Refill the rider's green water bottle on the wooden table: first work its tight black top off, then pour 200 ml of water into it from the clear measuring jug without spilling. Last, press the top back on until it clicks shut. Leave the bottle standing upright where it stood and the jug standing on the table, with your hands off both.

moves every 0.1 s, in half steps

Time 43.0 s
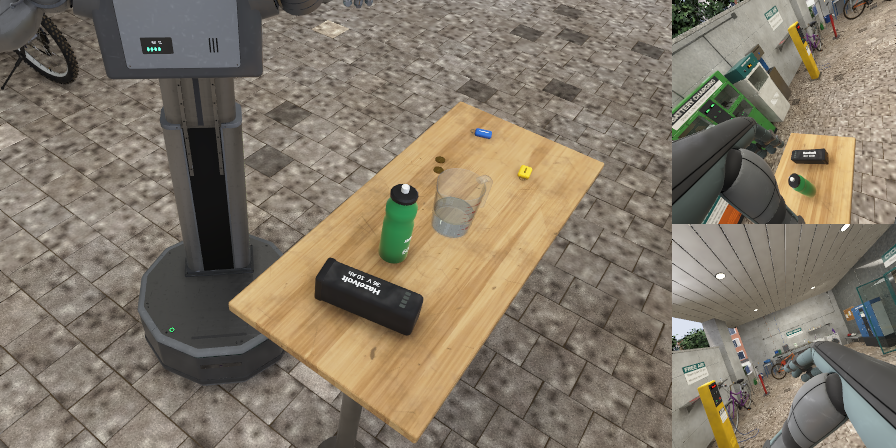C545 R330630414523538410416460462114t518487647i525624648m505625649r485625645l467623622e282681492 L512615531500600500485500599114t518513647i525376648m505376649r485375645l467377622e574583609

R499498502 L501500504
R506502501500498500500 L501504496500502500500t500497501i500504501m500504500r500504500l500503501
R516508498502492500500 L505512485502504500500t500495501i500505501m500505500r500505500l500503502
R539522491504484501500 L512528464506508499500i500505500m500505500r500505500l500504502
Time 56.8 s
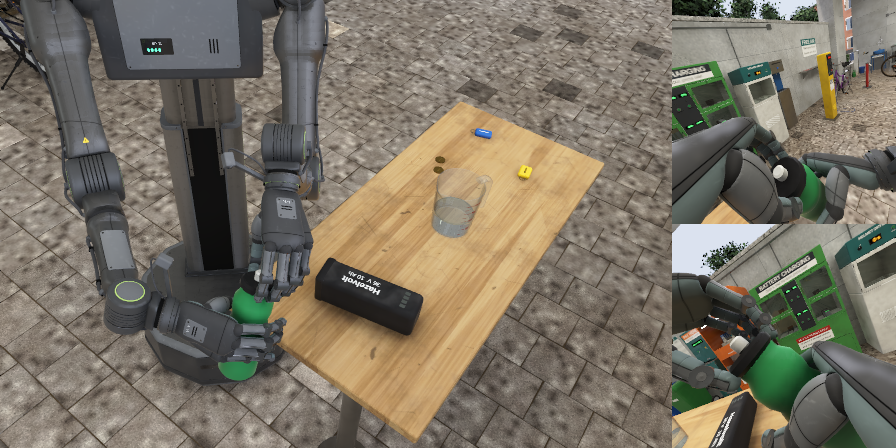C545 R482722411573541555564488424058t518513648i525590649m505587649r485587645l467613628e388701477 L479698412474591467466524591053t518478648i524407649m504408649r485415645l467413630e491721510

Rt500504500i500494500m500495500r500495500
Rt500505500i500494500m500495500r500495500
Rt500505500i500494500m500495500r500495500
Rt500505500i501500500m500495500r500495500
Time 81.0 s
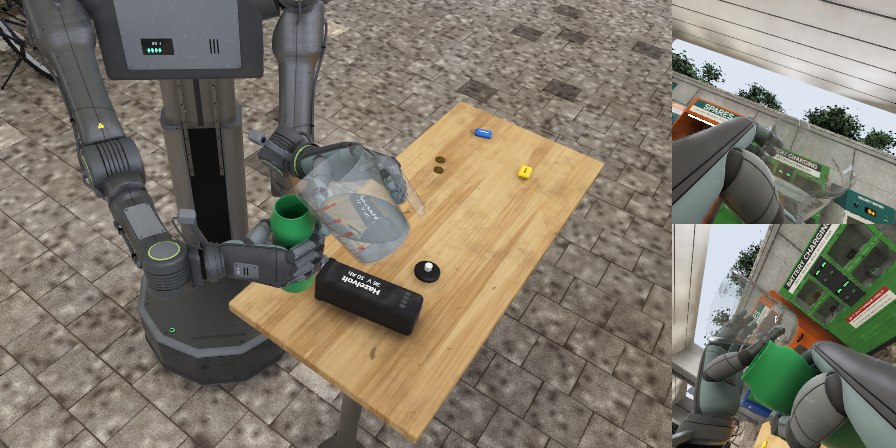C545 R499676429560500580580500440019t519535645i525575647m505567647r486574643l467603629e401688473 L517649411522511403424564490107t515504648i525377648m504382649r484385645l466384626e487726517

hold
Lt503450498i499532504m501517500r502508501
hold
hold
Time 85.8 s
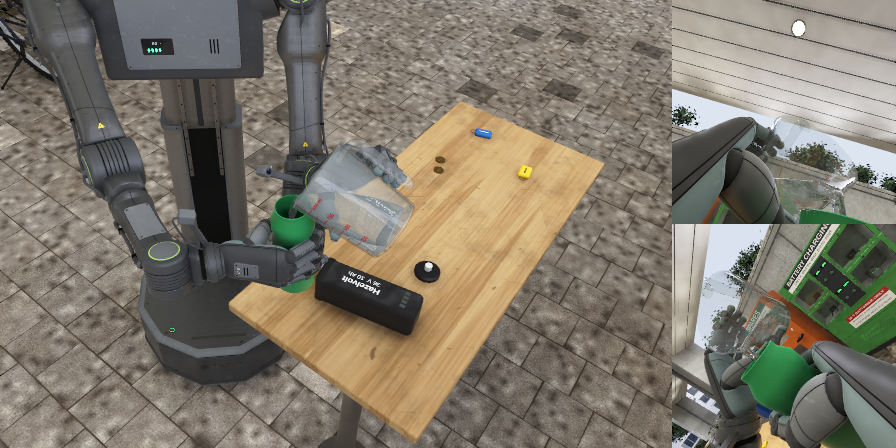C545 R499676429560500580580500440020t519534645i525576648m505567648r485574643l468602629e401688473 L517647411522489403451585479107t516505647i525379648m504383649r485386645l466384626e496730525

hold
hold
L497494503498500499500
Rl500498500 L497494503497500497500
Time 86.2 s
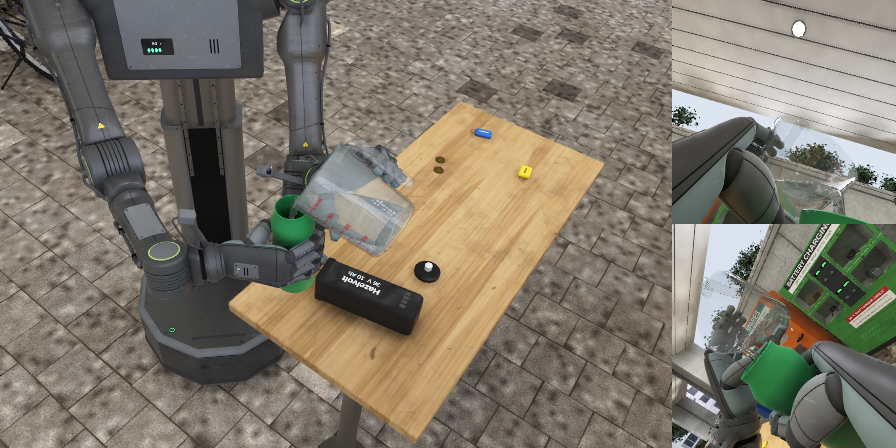C545 R499676429560500580580500440019t519534645i524575647m505567648r485574643l468600629e401688473 L517647411522489403452585479107t516505647i525379648m504383649r485386645l466384626e496730525

L497492503497500495500
L497492503497500495500
Rm500492496l499498500 L497492503497500495500
L495492503497500495500
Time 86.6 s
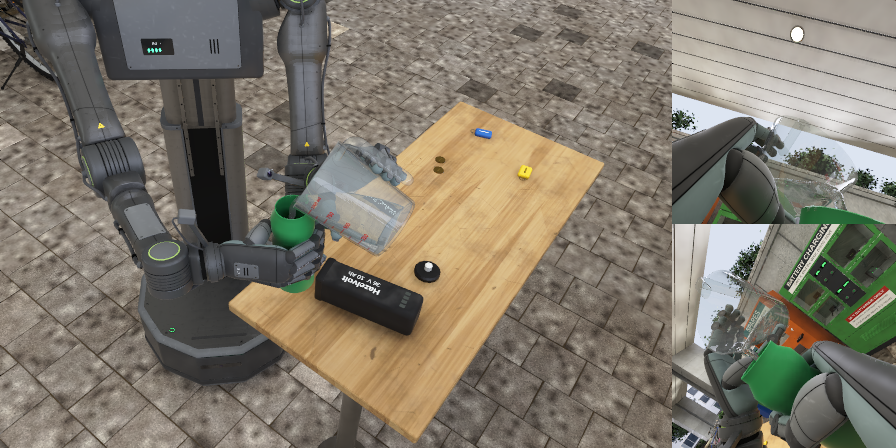C545 R499676429560500580580500440019t519534645i524575647m505567647r485574643l467598629e401688473 L517647411522486403454586477107t516505647i525379648m504383649r485386645l466384626e497729525

hold
Ri500488497m501493498r500494498l500498501 Li499527504r501507500
hold
hold
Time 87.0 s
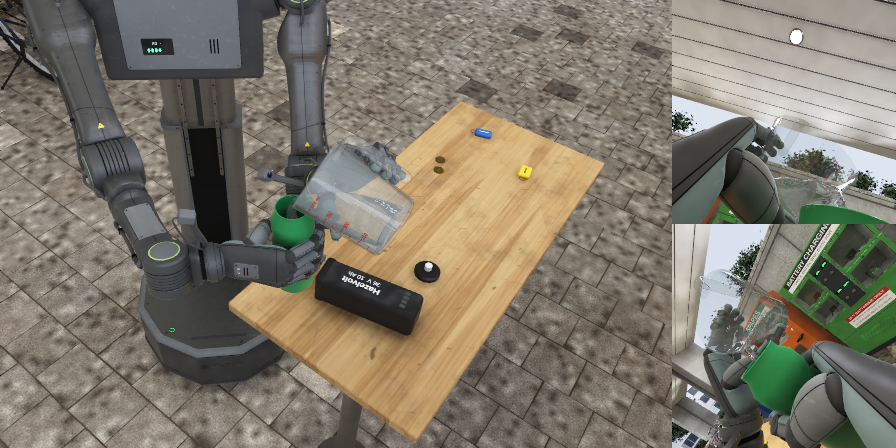C545 R499676429560500580580500440019t519534645i524575647m505567647r485573642l467597629e401688473 L517647411521485403455586477107t516505647i524379648m504383649r485386645l466384626e497729525

hold
Rr501495499l500499500
hold
Lt502449499m501517501r501506501
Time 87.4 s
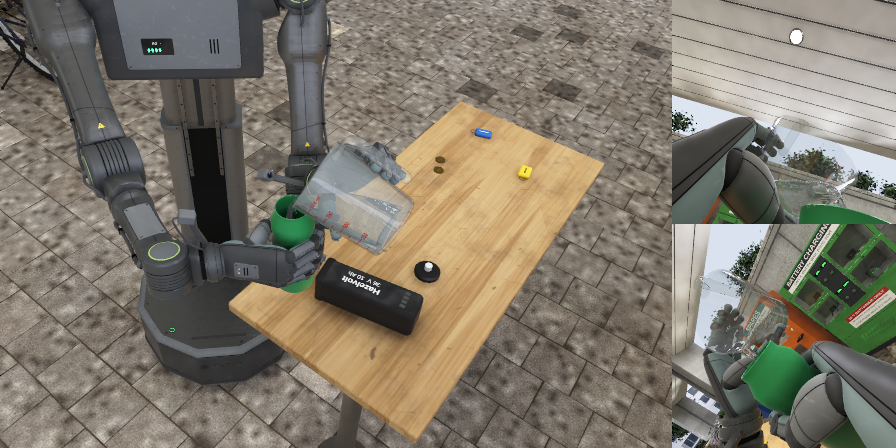C545 R499676429560500580580500440019t519534645i525575647m506567647r485574643l467597629e401688473 L517647411521485403455586477107t516505647i524379648m504383649r485386645l466384626e497729525

hold
hold
hold
hold
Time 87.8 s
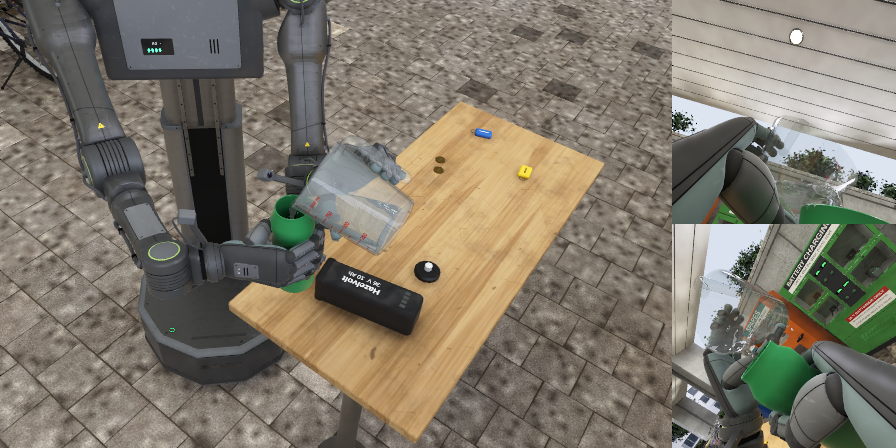C545 R499676429560500580580500440019t519534645i525575647m506567647r485574643l467597629e401688473 L517647411521485403455586477107t516505647i525379648m505383650r485386645l466384626e497729525

hold
L497492505499500496500
L495490505501500494500
L495490505501500494500
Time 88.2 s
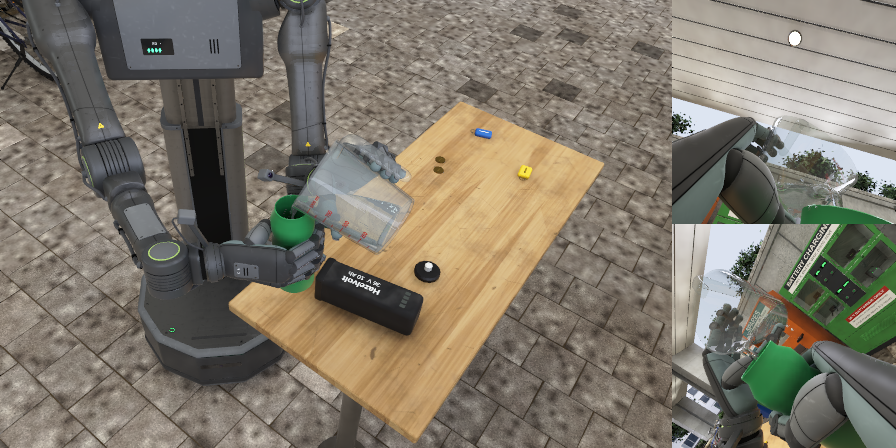C545 R499676429560500580580500440019t519534645i525575647m506567647r485574643l467597629e401688473 L517646412521485403457587477107t516505647i525379648m505383650r485386645l466384626e497729525

L495490505499500494500
L495492505497500495500
L495492503497500495500
hold
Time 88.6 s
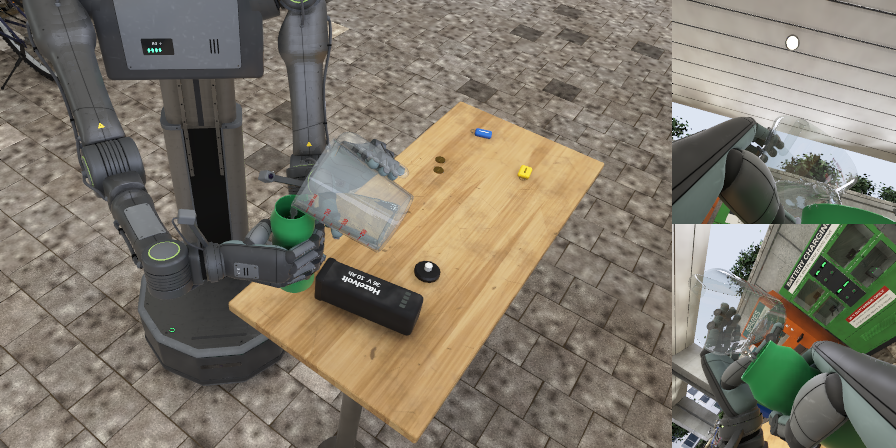C545 R499676429560500580580500440019t519534645i525575647m506567647r485574643l467597629e401688473 L516645412521483404459588476107t516505647i525379648m505383650r485386645l466384626e498729525

Rt501537487r500495499 L497492503499500496500
Li500526504
L497494505
hold
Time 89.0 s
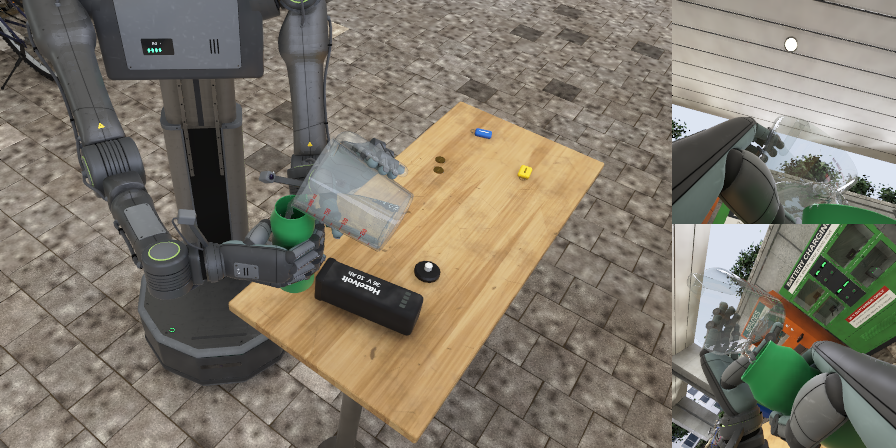C545 R499676429560500580580500440019t519534645i525575647m506567647r485574643l467597629e401688473 L516645412521483404460589476107t516505647i525379648m505383650r485386645l466384626e499729525

L497496505500500502500
L499502502502500510500
L502510501507500521500
L504514501510500526500
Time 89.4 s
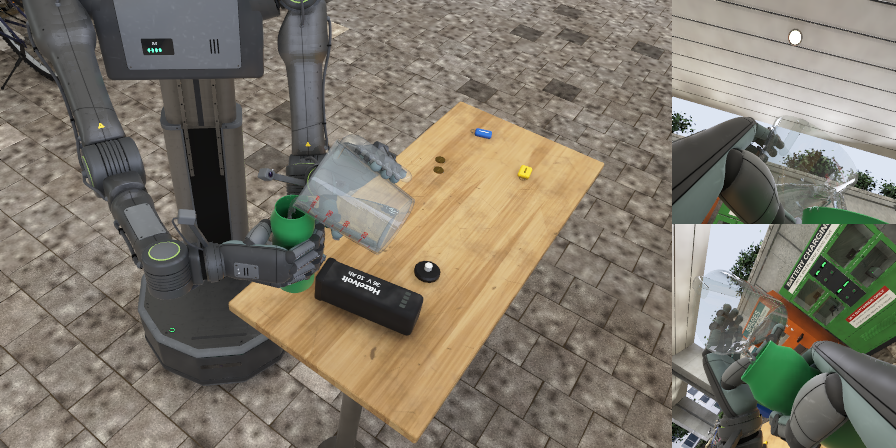C545 R499676429560500580580500440019t519534645i525575647m506567647r485574643l467597629e401688473 L517646412521486403456587477107t516505647i525379648m505383650r485386645l466384626e497729525

L502514501511500530500
L502510501511500530500
L500506502511500530500
L500500502513500530500
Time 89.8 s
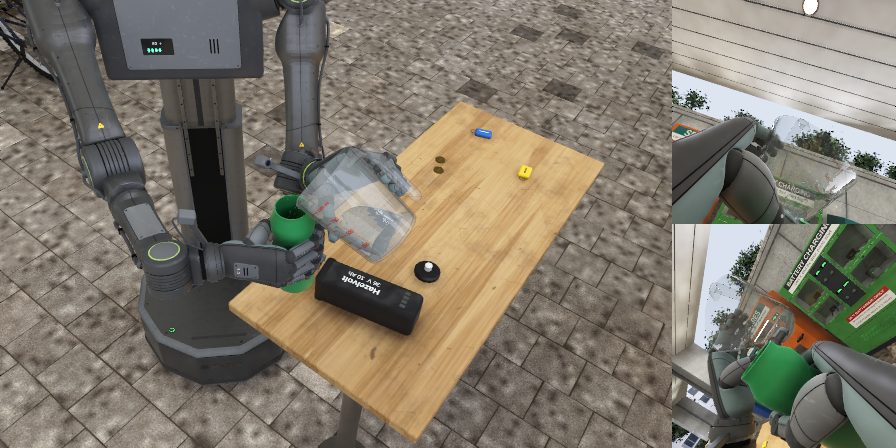C545 R499676429560500580580500440019t519534645i525575647m506567647r485574643l467597629e401688473 L518650411523498403439577484107t516505647i525379648m505383650r485386645l466384626e493729524

L499494502513500530500
L497490503513500530500
L497486503511500528500
L495488503509500520500
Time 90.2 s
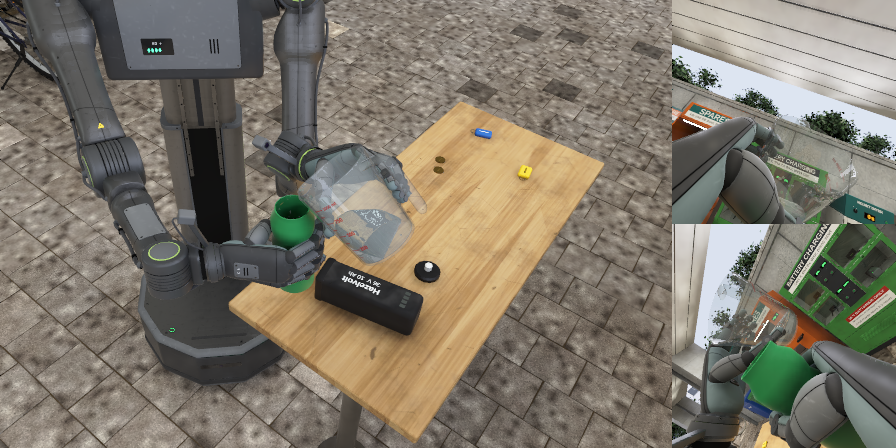C545 R499676429560500580580500440019t519534645i525575647m506567647r485574643l467597629e401688473 L518650411522509403426566490107t516505647i525379648m505383650r485386645l466384626e490727519

hold
hold
hold
hold
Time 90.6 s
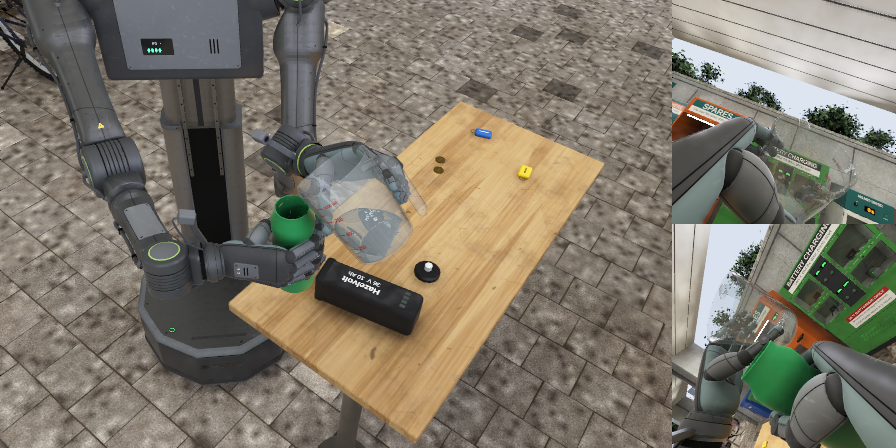C545 R499676429560500580580500440019t519534645i525575647m506567647r485574643l467597629e401688473 L518649411521512403424564491107t516505647i525379648m505383650r485386645l466384626e489726517

hold
L497496503
hold
hold
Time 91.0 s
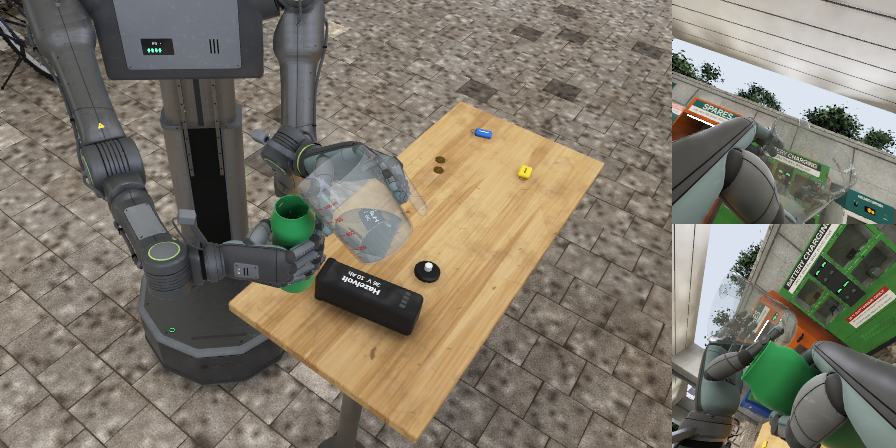C545 R499676429560500580580500440019t519534645i525575647m506567647r485574643l467597629e401688473 L518649411521511403424564491107t516505647i525379648m505383650r485386645l466384626e489726517

hold
hold
L510496498
L525496494
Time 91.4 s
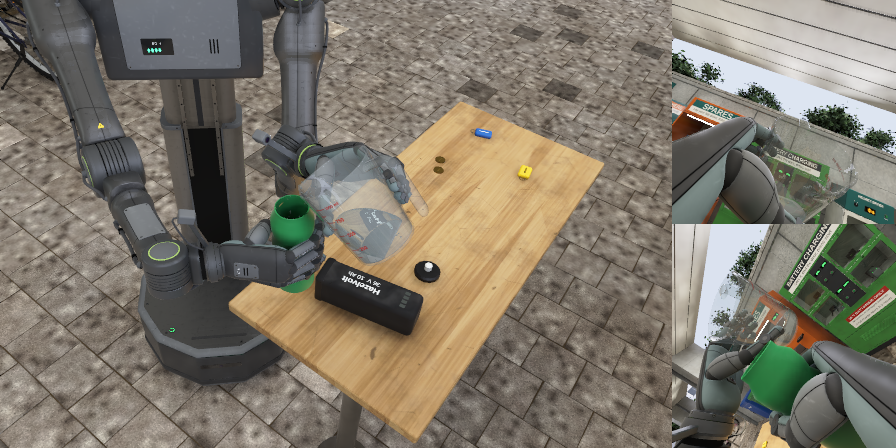C545 R499676429560500580580500440019t519534645i525575647m506567647r485574643l467597629e401688473 L519649411522511403424564491107t516505647i525379648m505383650r485386645l466384626e490726517

L549504497499496502500
L567514507499494504500
L573532530498490509500
L569548558499486513500
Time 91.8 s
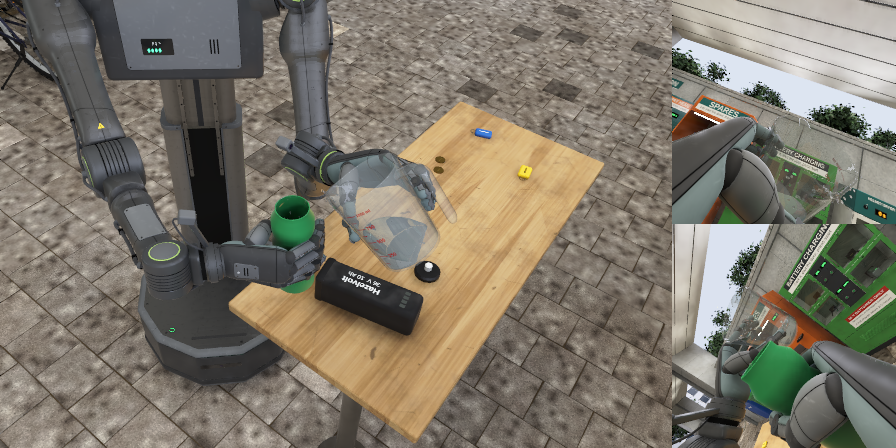C545 R500677428560500580580500440019t519534645i525575647m506567647r485574643l467597629e401688473 L531653412525512404422561488107t516505647i525379648m505383650r485386645l466384626e501726519

L560560580498482517500
L555564592499480521500
L551568595499478521500
L552570597499478521500
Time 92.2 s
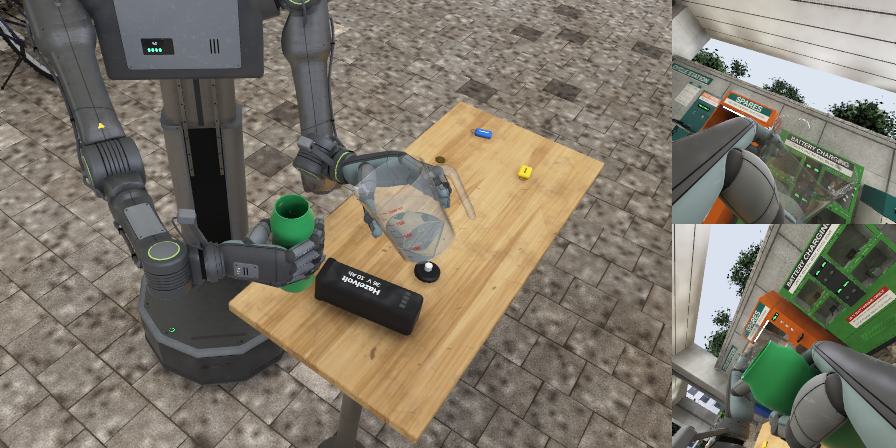C545 R499676429560500580580500440019t519534645i525575647m506567647r485574643l467597629e401688473 L541665427534515407417552478107t516505647i525379648m505383650r485386645l466384626e504731531

L554572596499478521500
L554572598499478521500
L552572599499478521500
L550572599498478519500
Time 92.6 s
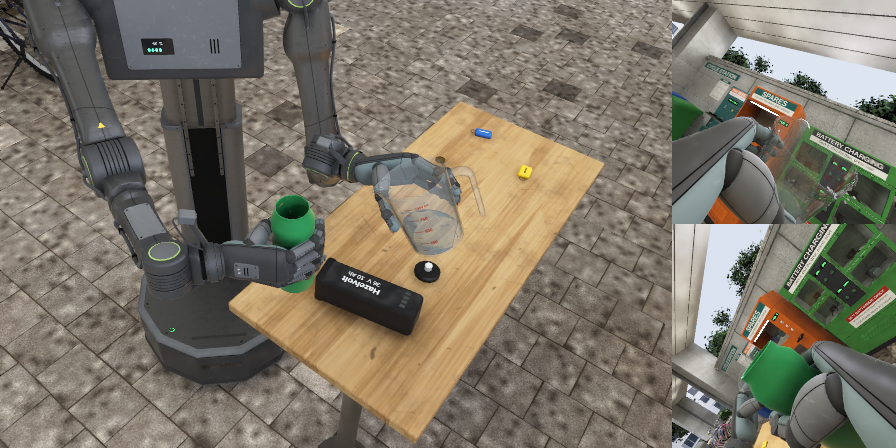C545 R500676429560500580580500440019t519534645i525575647m506567647r485574643l467597629e401688473 L552678444543519412415541467107t516505647i525379648m505383650r485386645l466384626e507736545

L548572600498476519500
L548572600498476519500
L548572600499476521500
L548572600499478521500
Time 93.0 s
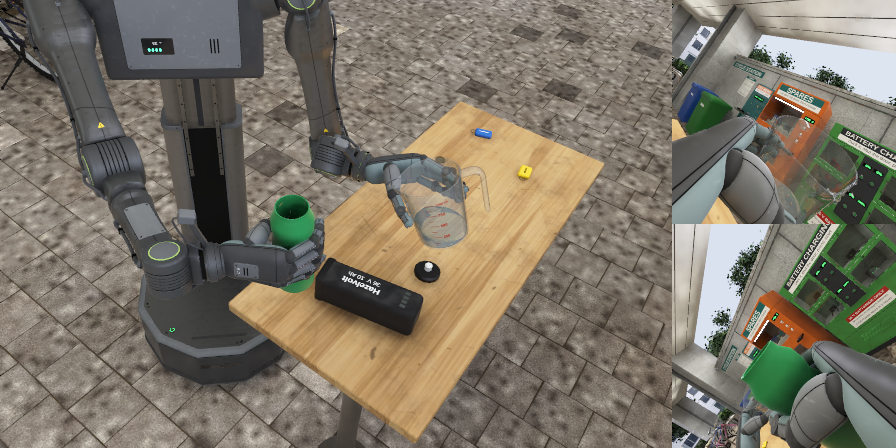C545 R499676429560500580580500440019t519534645i525575647m506567647r485574643l467597629e401688473 L560690458551522417416532457107t516505647i525379648m505383650r485386645l466384626e509739560

L548572600499478521500
L546572600500476518500
L546572600500476518500t504449499i500525504m500517500r500507501
L544572598498476519500
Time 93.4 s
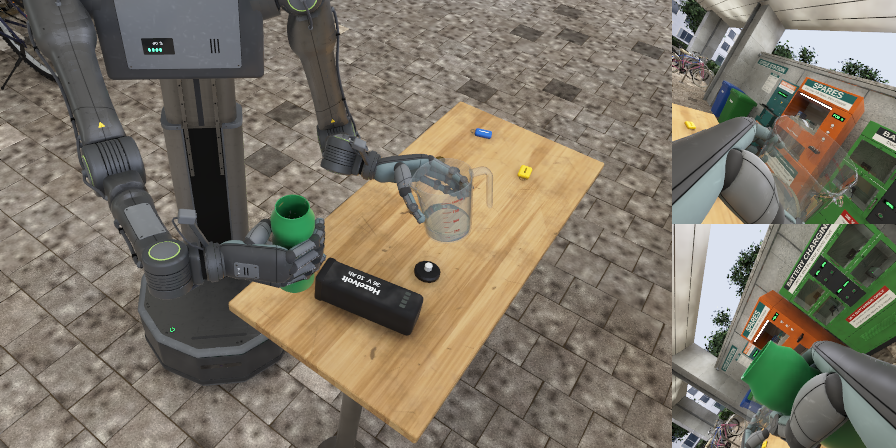C545 R499676429560500580580500440019t519534645i525575647m506567647r485574643l467597629e401688473 L570705478559529425419520445107t516505647i525378648m505383650r485386645l466384626e514739575

L544572598499476521500
L544572600499476521500
L543572601501476520500
L543572601500476518500
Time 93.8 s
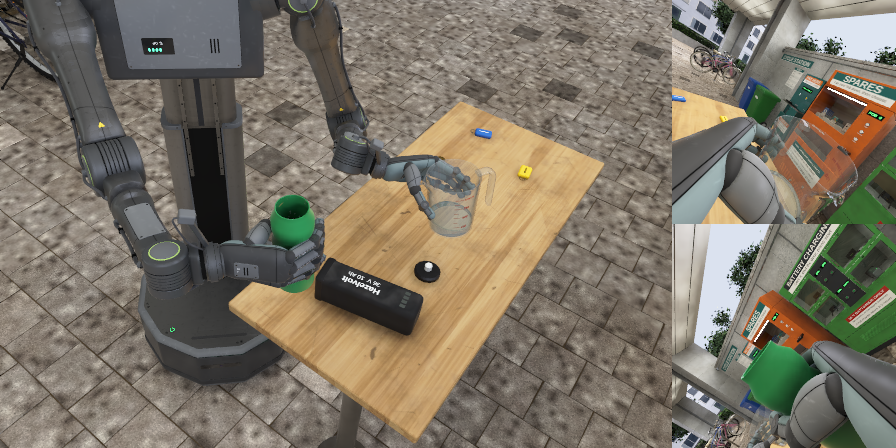C545 R499676429560500580580500440019t519534645i525575647m506567647r485574643l467597629e401688473 L577717492564535432425511435107t516505647i525378648m505383650r485386646l466384626e521736589

L543570601500476518500
L540570599500476518500
L537566594500476518500
L532562583502478516500
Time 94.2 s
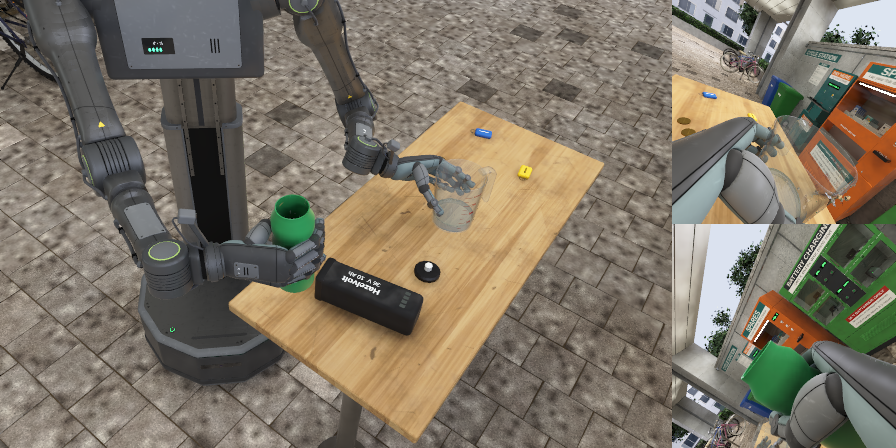C545 R499676429560500580580500440019t519534645i525575647m506567647r485574643l467597629e401688473 L586731511569543442435502424107t516505647i525378648m505383650r485386646l466384626e527732602

L523554562500484510500
L514548542501490506500
L505540521
L500532510500498502500
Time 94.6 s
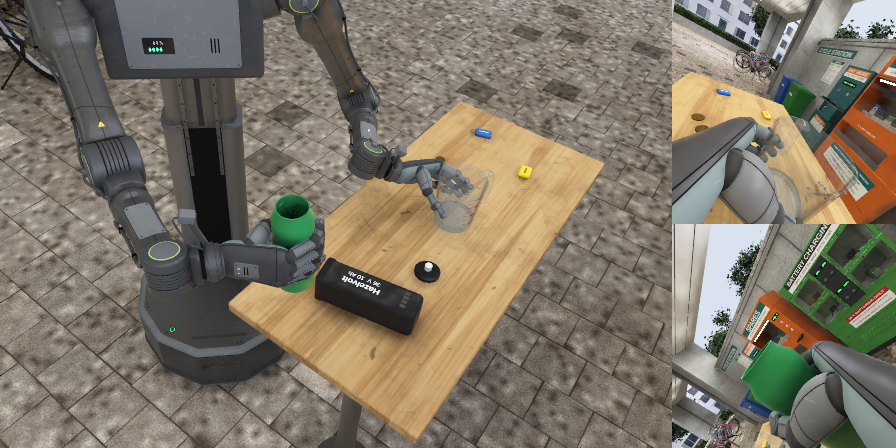C545 R499676429560500580580500440019t519534645i525575647m506567647r485574643l467597629e401688473 L589740518571546446439500421107t516505647i525378648m505383650r485386646l466384626e529729608

L497524503
L497514503
L497506503
L497500503
